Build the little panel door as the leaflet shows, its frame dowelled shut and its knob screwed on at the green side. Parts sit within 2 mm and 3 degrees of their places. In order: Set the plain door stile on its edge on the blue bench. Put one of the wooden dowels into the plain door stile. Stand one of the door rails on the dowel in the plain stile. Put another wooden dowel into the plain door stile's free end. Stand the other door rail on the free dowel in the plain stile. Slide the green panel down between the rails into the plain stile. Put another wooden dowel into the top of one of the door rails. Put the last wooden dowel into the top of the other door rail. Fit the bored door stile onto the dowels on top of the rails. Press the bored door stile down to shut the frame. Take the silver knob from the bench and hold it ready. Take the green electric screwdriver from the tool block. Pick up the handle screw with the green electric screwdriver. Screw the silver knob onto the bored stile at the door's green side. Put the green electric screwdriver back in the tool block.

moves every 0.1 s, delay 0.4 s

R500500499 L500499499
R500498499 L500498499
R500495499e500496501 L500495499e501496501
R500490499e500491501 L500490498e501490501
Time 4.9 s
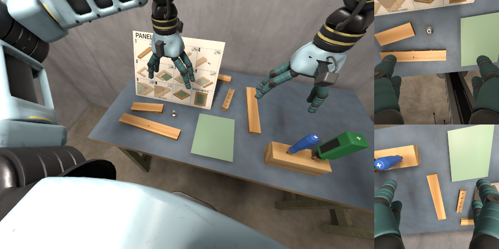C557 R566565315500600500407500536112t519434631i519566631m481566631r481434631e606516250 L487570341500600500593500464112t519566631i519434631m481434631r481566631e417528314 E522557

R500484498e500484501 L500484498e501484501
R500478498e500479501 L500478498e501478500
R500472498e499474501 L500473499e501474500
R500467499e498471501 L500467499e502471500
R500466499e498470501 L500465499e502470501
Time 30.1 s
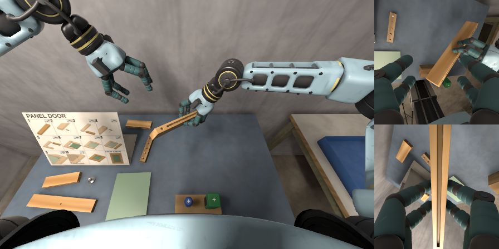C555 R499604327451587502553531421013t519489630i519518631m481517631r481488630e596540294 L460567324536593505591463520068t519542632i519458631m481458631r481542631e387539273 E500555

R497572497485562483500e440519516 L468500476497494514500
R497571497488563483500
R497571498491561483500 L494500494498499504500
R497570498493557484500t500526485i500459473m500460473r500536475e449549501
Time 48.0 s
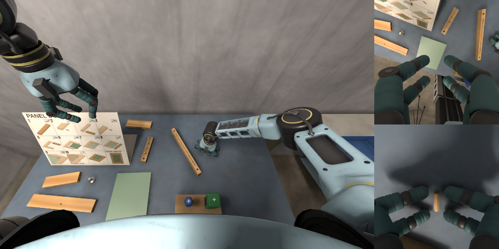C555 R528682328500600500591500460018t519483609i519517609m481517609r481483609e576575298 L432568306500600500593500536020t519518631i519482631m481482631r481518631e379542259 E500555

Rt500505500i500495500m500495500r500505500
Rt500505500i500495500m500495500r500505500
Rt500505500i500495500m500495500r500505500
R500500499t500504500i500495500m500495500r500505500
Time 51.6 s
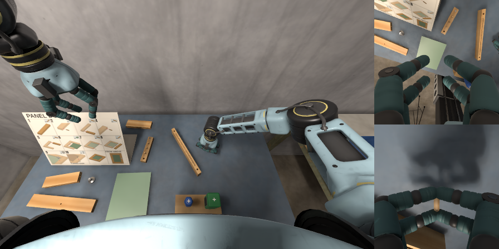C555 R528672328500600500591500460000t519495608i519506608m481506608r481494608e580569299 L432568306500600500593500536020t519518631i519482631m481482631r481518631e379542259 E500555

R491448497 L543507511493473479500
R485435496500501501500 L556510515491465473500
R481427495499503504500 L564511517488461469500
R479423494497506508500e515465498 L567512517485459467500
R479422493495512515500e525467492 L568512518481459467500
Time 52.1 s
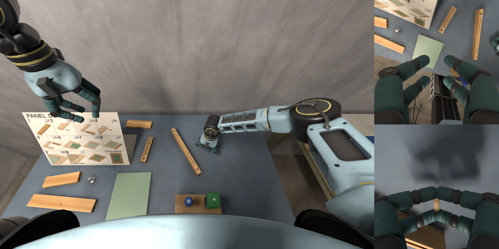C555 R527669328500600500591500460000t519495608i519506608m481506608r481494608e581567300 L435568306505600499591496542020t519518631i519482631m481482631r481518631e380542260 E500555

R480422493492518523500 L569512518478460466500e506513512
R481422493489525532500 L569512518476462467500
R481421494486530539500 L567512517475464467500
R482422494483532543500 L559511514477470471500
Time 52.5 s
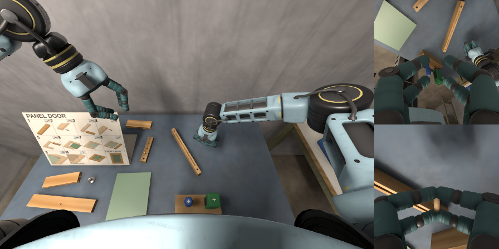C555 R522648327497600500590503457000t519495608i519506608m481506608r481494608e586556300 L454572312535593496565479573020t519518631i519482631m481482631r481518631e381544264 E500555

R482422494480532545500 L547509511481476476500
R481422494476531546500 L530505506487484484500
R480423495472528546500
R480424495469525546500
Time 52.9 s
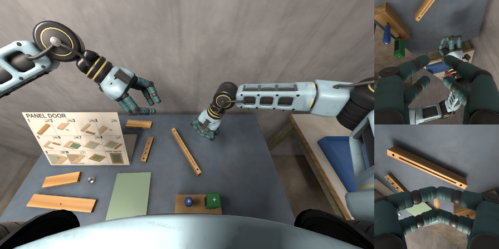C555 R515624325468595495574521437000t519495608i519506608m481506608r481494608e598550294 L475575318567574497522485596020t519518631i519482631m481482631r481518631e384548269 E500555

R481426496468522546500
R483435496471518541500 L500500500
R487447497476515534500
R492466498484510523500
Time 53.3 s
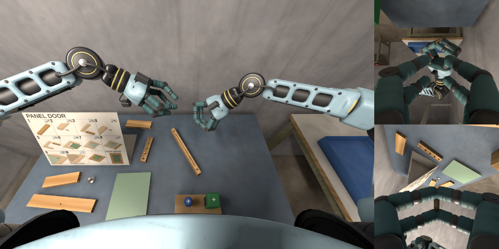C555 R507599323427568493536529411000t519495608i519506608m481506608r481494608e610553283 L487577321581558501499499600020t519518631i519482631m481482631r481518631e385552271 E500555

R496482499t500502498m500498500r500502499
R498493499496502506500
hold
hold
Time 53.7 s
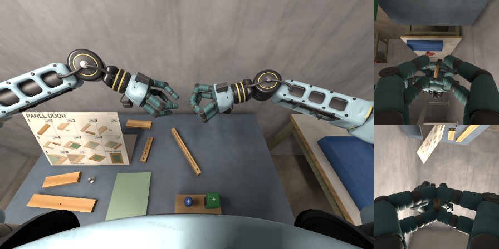C555 R501577322404528495507508401000t519495608i519506608m481506608r481494608e615559278 L488577322582557502498500600020t519518631i519482631m481482631r481518631e385553271 E500555

hold
hold
hold
R500499498
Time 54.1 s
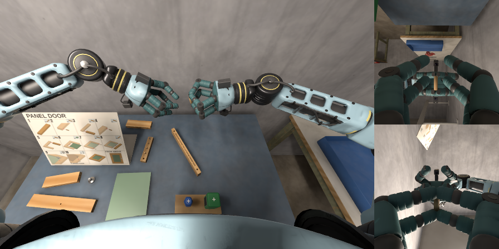C555 R500573322402518498502500400000t519495608i519506608m481506609r481494609e615561276 L488577322582557502498500600020t519518631i519482631m481482631r481518631e385553271 E500555

R499499498 L500500498
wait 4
L505498498
L510497498
L514496498
L516496498
L516496498
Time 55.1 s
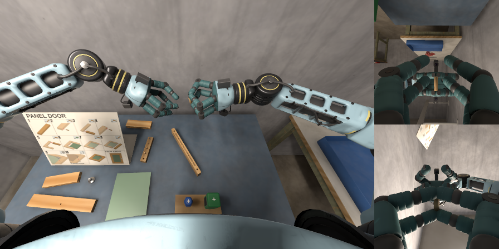C555 R500573322402517498502500400000t519495608i519506608m481506609r481494609e615561276 L488577322582557502498500600020t519518631i519482631m481482631r481518631e385553271 E500555

L515496498
L514496498
L512496498
L511497498
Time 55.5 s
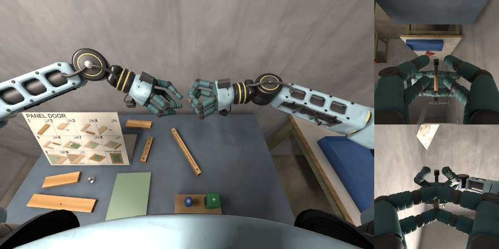C555 R500573322402517498502500400000t519495608i519506608m481506609r481494609e615561276 L491577322582557502498500600020t519518631i519482631m481482631r481518631e386552273 E500555

L509498499
Rt500502499m500498498r500503498
L504499499
hold
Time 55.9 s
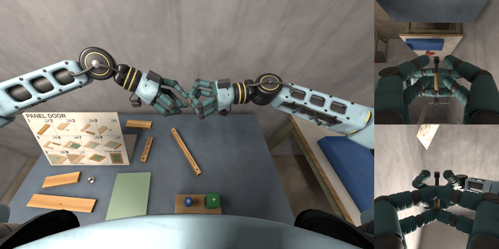C555 R500573322401517498502500400000t519495608i519506608m481506609r481494609e615561276 L496575321582557502498500600020t519518631i519482631m481482631r481518631e388552276 E500555

hold
hold
Lt500494500i500504500m500504500r500496500
hold
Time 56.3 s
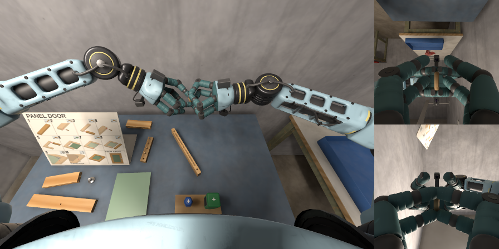C555 R500573322401517498502500400000t519495608i519506608m481506609r481494609e615561276 L498575322582557502498500600020t519518631i519482631m481482631r481518631e390552278 E500555

Lt500494500i500504500m500504500r500496500
Lt500494499i500504500m500504500r500496500
Lt500494500i500504500m500504500r500496500
Lt500495500i500504500m500504500r500496500
Lt500495500i500504500m500504500r500496500
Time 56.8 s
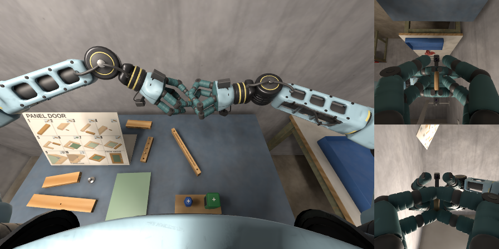C555 R500573322401517498502500400000t519495608i519506608m481506609r481494609e615561276 L498575322582557502498500600013t519514631i519485631m481484631r481516631e390551278 E500555

Li500504500m500504500r500495500
Li500504500m500499500r500501500
Li500505500m500499500r500501500
Li500501499m500502499r500497499
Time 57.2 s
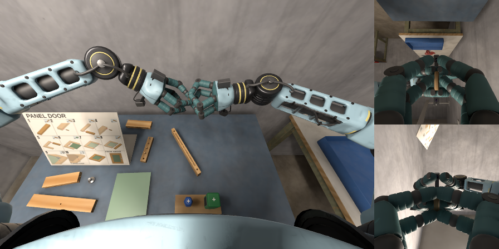C555 R500573322401517498502500400000t519495608i519506608m481506609r481494609e615561276 L498575322582557502498500600003t519508631i519489631m481488631r481512631e390551278 E500555

Lt500496499i500505498m500507498r500493498
Lt500496498
hold
Lr500494498
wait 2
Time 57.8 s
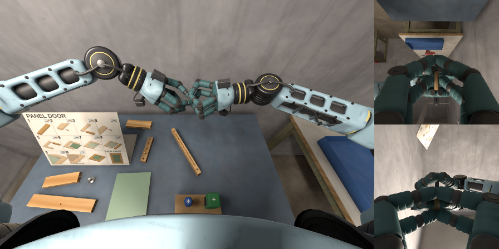C555 R500573322401517498502500400000t519495608i519506608m481506609r481494609e615561276 L498575322582557502498500600000t519505631i519492631m481490631r481510631e390552278 E500555

Rt500501499i500499499m500499499r500501499
Rt500500499i500500499m500499500r500500499
Rt500498500i500502500m500502500r500498500
Rt500495500i500505500m500505500r500495500
Rt500489501i500511501m500512500r500489500 Lt500498499i500504498
Rt500484501i500516501m500517500r500484500
Rm500513500
Rr500492500
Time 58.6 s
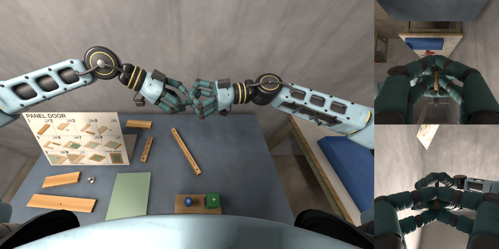C555 R500573322401517498502500400000t519494608i519507608m481506609r481493609e615561276 L498575322582557502498500600000t519504631i519492631m481490631r481510631e390552278 E500555

hold
Ri500501500
hold
hold
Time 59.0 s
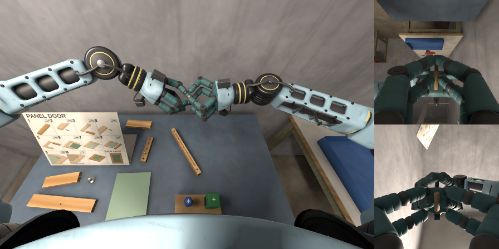C555 R500573322401517498502500400026t519478609i519521609m481521609r481479609e615561276 L498575321582557502498500600000t519505631i519492631m481490631r481510631e390552278 E500555

hold
Li500503499
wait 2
R513497498 Li500503498
R528495498501500499500 L500502498t500498499
R544493496505497494500 L502514494500500501500
R554491494510494487500 L504529489500500502500
R560491489520488475500 L507548484500500503500
R564491485529483464500 L508562481500500504500e502515501
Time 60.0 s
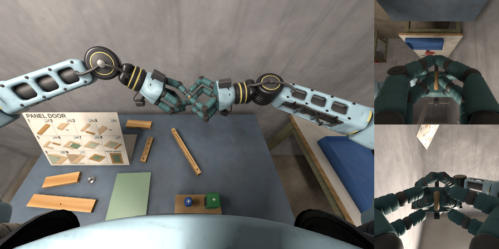C555 R501572322402517498502500400030t519477609i519523609m481523609r481477609e616561276 L498575321582557502498500600000t519505631i519492631m481490631r481510631e390552278 E500555

R567492483535477455500 L508571478500500505500e504515503
R569493482536473451500 L508575477500500505500
R570493481533469449500 L509576476500501505500
R570493481530465449500e498477502 L509576476500501505500
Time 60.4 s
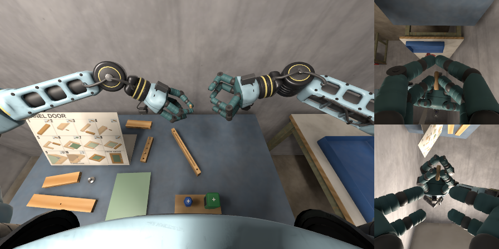C555 R517570320405532495510513401030t519477609i519523609m481523609r481477609e621557268 L500585319581559501498500600000t519505631i519492630m481490631r481510631e389554278 E500555

R570493481525461449500 L509576476500500506500
R567493481521459450500 L509576476501500506500
R559494483515463455500 L509577475501500506500
R547494486512469462500 L509576475501500505500
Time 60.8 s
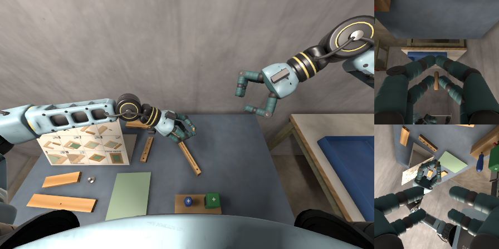C555 R539569315435575492549534419030t519477609i519523609m481523609r481477609e624549263 L503608312578563501499500600000t519505631i519492630m481490631r481510631e391559279 E500555

R531496490507480474500 L509576476500500505500
L509574477500500505500e525536503
L507565482500500504500
L504553488
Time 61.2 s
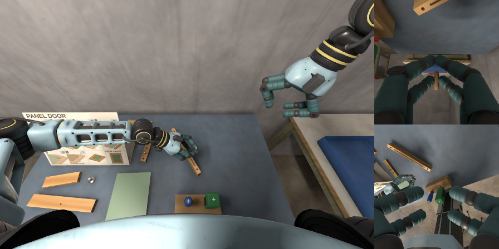C555 R561569310482598496588515455030t519477609i519523609m481523609r481477609e623543263 L506633305574567501499500600000t519505631i519492630m481490631r481510631e396568282 E500555

R500499499 L501534494501500502500
hold
L499507498
hold
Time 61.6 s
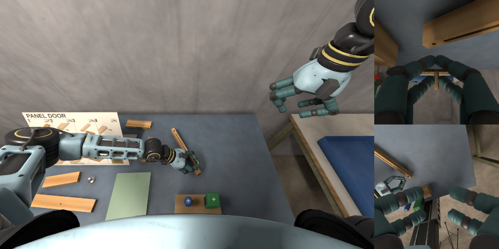C555 R567568308499600500594501467030t519477609i519523609m481523609r481477609e623542264 L509655299571571500499500600000t519505631i519492630m481490631r481510631e404579283 E500555

hold
hold
L499504499
L498509499
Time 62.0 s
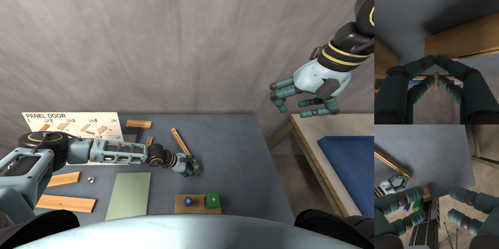C555 R567568308499600500594501467030t519477609i519523609m481523609r481477609e623542264 L509662298570572501499500600000t519505631i519492630m481490631r481510631e406583283 E500555

L498512499
L499512499
L499510499
L499508499
L499505499
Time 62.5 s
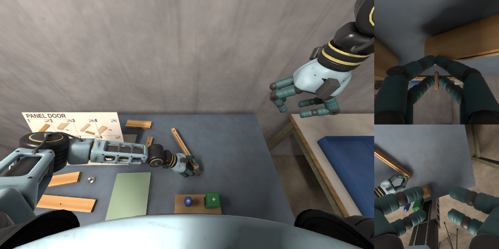C555 R567568308499600500594500467030t519477609i519523609m481523609r481477609e623542264 L509663298570572501499500600000t519505631i519492630m481490631r481510631e407584282 E500555

hold
hold
hold
hold
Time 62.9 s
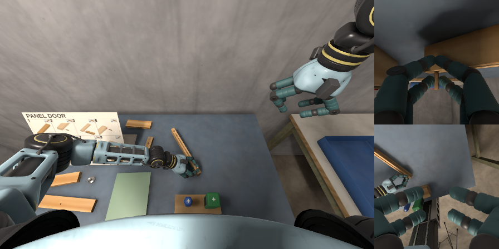C555 R567568308499600500594500467030t519477609i519523609m481523609r481477609e623542264 L509667298570572501499500600000t519505631i519492630m481490631r481510631e408585282 E500555

Rt500498503i500502503m500502503r500498503
Rt500489513i500511513m500511513r500489513
Rt500476520i500526521m500526521r500473521 L500500499
Rt500464518i500535519m500535519r500465519
Rt500469510i500532511m500532511r500468511
Ri500519504m500519504r500481504
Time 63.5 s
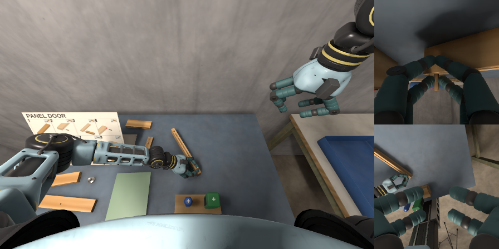C555 R567568308499600500594500467030t519477610i519523610m481523609r481477609e623542264 L508667298570572501499500600000t519505631i519492630m481490631r481510631e408585282 E500555

Rt500492500i500511500m500511500r500489500
hold
hold
Lt500502500i500500499m500502499r500497499
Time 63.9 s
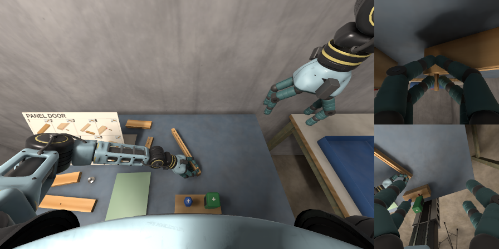C555 R567568308499600500594500467097t519442631i519555631m481555631r481445631e623542264 L509667298570572501499500600000t519505631i519492630m481490631r481510631e408585283 E500555

L499499499t500516502i500486502m500489501r500511501
L499498499t500532501i500471501m500474500r500526500
L498496499t500534500i500468501m500470500r500530500
L494486499t500526498r500523499e493490501
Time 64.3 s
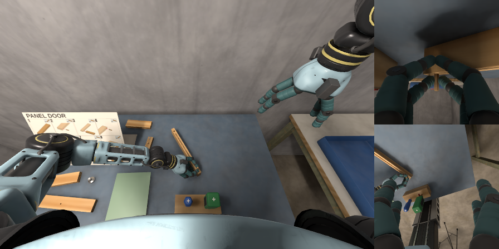C555 R567568308499600500594500467112t519434631i519566631m481566631r481434631e623542264 L509667298570572501499500600000t519505631i519491630m481490631r481510631e408585283 E500555

L487478499500500501500t500513498
L469476497500499503500t500503499i500496499
L449481496499499506500t500499500
L432488494499498508500e457468479
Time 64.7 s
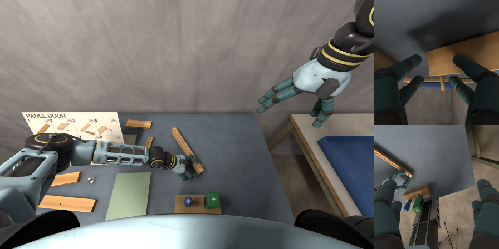C555 R567568308499600500594500467112t519434631i519566631m481566631r481434631e623542264 L508667298570572501499500600054t519536632i519466632m481467632r481533632e408585282 E500555

L422494493499498509500e457466474
L419498493499498510500
L417499493499498510500
L417500493498498511500
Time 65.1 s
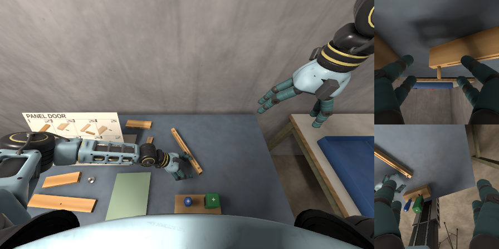C555 R567568308499600500594501467112t519434631i519566631m481566631r481434631e622542264 L498661298567574501498500600067t519542631i519459631m481459631r481541631e401580280 E500555

L417500493498498511500
L416500493498498511500
L416500493499498511500
L415500493499498511500
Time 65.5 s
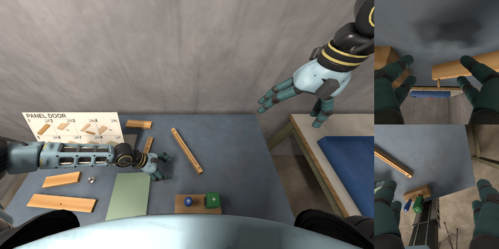C555 R567568308499600500594501467112t519434631i519566631m481566631r481434631e623542264 L473660296559581502495500600067t519542631i519459631m481459631r481541631e387569270 E500555

L416500493499498511500
L416501493499498511500
L415501493499498511500
L415501493499497512500
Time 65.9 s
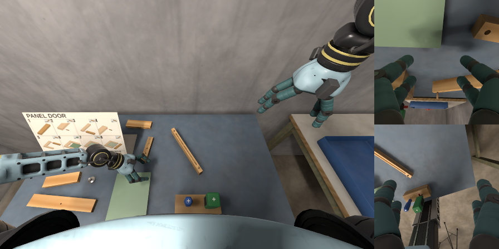C555 R567568308499600500594501467112t519434631i519566631m481566631r481434631e623542264 L447660294549587502493501600067t519542631i519459631m481459631r481541631e378562255 E500555

L415500493499497512500
L415500493498497512500
L415500493499498511500
L415500493499498511500
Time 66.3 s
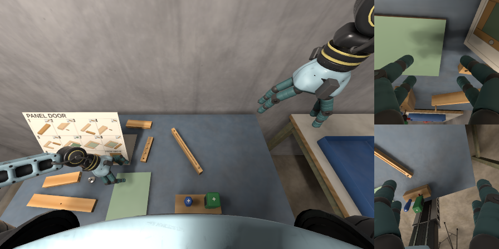C555 R567568308499600500594500467112t519434631i519566631m481566631r481434631e623542264 L421660292539592503490501600067t519542631i519459631m481459631r481541631e375557242 E500555

L415500494499498512500
L415500494499498512500
L416500493499497512500
L415500494499497512500
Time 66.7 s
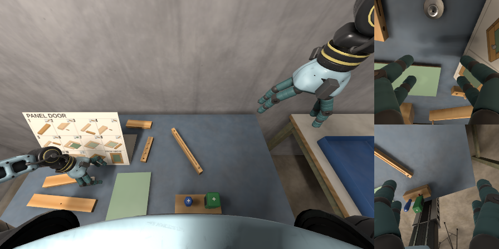C555 R567568308499600500594500467112t519434631i519566631m481566631r481434631e623542264 L394660290528596502487501599067t519542631i519459631m481459631r481541631e374554235 E500555

L416500493499497512500
L416501493499498512500
L419503494499498512500
L435512496500498510500e504516531
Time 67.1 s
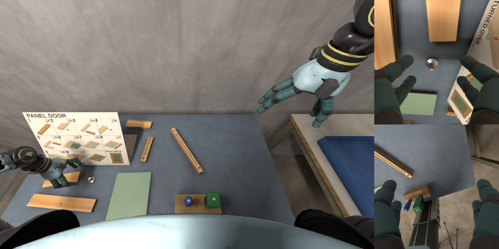C555 R567568308500600500594500467112t519434631i519566631m481566631r481434631e623542264 L368661287516599502485501599067t519542631i519459631m481459631r481541631e374553233 E500555

L455521497500499508500
L475519499
hold
hold
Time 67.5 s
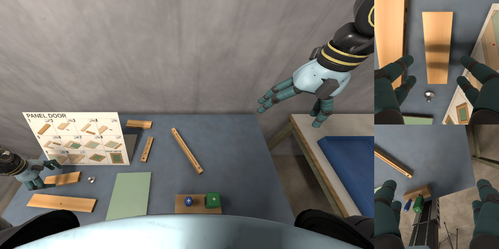C555 R567568308500600500594500467112t519434631i519566631m481566631r481434631e623542264 L342662285505600500482501598067t519542631i519459631m481459631r481541631e374556238 E500555

L499501499
hold
hold
hold
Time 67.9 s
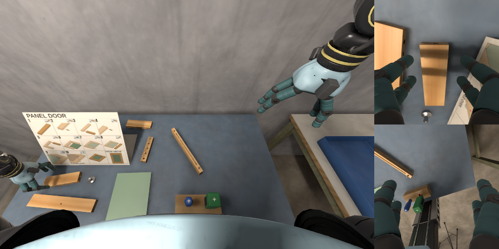C555 R567568308500600500594500467112t519434631i519566631m481566631r481434631e623542264 L333667284501600500481500598067t519542631i519459631m481459631r481541631e376561246 E500555

hold
hold
hold
hold
hold
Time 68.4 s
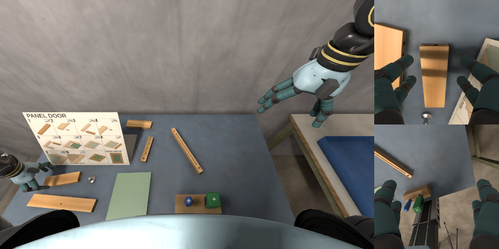C555 R567568308500600500594500467112t519434631i519566631m481566631r481434631e623542264 L333667285500600500482500598067t519542631i519459631m481459631r481541631e376561247 E500555

hold
L501498500
hold
hold
L501499499
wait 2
L501509499t500495500i500505500m500504500r500495500
L501518498500500499500
L501526498t500495500i500505500m500504500
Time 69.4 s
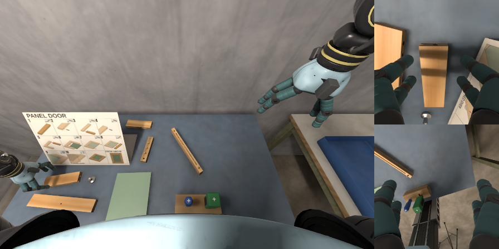C555 R567568308500600500594500467112t519434631i519566631m481566631r481434631e623542264 L333667285500600500481500598067t519542631i519459631m481459631r481541631e376561247 E500555

L501526499t500495500i500505500m500505500r500495500
L501519499t500495500i500505500m500505500r500495500
Lt500495500i500501500m500505500r500495500
Lt500495500i500499500m500505500r500495500
Lt500495500m500505500r500495500
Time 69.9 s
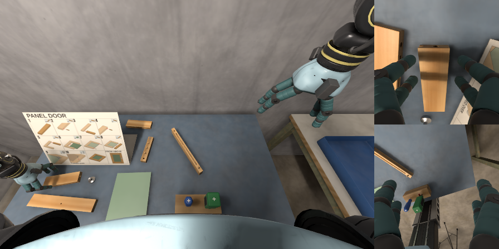C555 R567568308500600500594500467112t519434631i519566631m481566631r481434631e623542264 L333671285501600500482500598058t519537631i519463631m481462631r481537631e377564250 E500555

L501500499t500500501m500501500r500495500
Lt500501500r500495500
Lt500494499i500510499m500511498r500491498
Lt500481494i500528493m500528491r500474491
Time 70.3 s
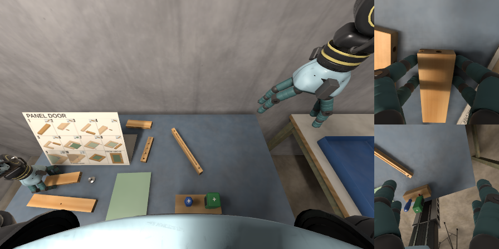C555 R567568308500600500594500467112t519434631i519566631m481566631r481434631e623542264 L333676284501600500481500598050t519532631i519466631m481467631r481532631e379569252 E500555

Lt500472490i500542484m500543482r500460481
Lt500471489i500543481m500545479r500457478
R500499500500502500500t500506500i500494500m500494500r500506500 L501497499t500472489i500543481m500545479
R496498503499511503500t500512500i500488500m500488500r500512500 L504484500
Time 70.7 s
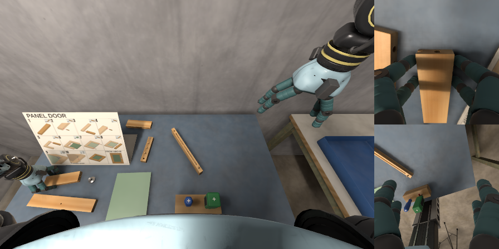C555 R567568308500600500594500467112t519434631i519566631m481566631r481434631e623542264 L333677284501600500481500598048t519530631i519466631m481467632r481529631e379569253 E500555

R491495508497524506500m500488500r500512500 L510471502
R485492514495539511500t500510500i500489500m500489500r500511500 L527461507
R480490518493550514500t500510500i500489500m500489500r500511500 L545457512
R477489520491557515500t500511500i500489500m500489500r500511500 L560457517
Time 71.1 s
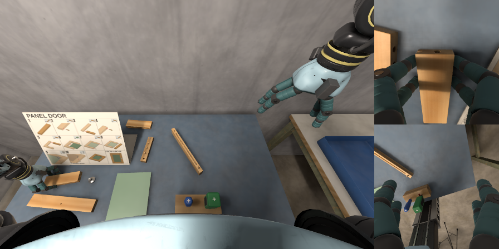C555 R567568308500600500594500467112t519435632i519565631m481565631r481435631e623542264 L333677284501600500482500598043t519527630i519468631m481469631r481527631e379569253 E500555

R476488521489560515500t500510500i500489500m500489500r500511500e493495512 L567458520
R475487522487561515500t500499500i500499500m500499500r500501500e493494511 L570459521
R474487522484561515500t500503500i500494500m500493500r500507500e493495511 L570460521
R474487523481561516500t500503500i500496500m500496500r500504500e493495510 L571461520
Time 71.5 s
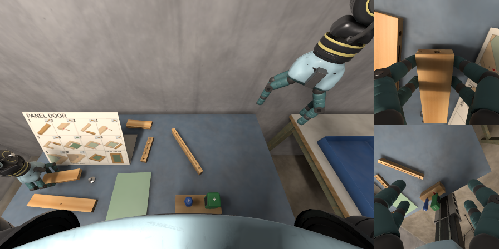C555 R563566312490599497578506437086t519449632i519552632m481552631r481449631e622541267 L340667286501600500481500598043t519527630i519468631m481469631r481527631e376559244 E500555

R474488523478560516500t500503500i500496500 L571461520500500498500
R475488523475559516500t500503500i500497500 L571461520500500497500
R475488522473557515500t500502499i500496499m500495499r500505499 L571461520500501495500
R475487522470555515500i500499500m500499500r500501500 L571461519500501492500
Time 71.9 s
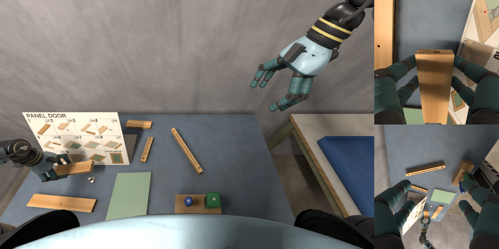C555 R554562319472596496523502403073t519455632i519544632m481544631r481456631e619540272 L360655293500600500482500598043t519527630i519468631m481469631r481527631e374553233 E500555

R474487522467554515500t500503500i500495500m500494500r500506500 L571462519500502490500
R474488522465553516500t500501500i500501500m500501500r500499500 L571462519500502488500
R475488521464550516500 L571462519500503487500
R478490518468544515500t500499500r500497500 L571462519500503486500
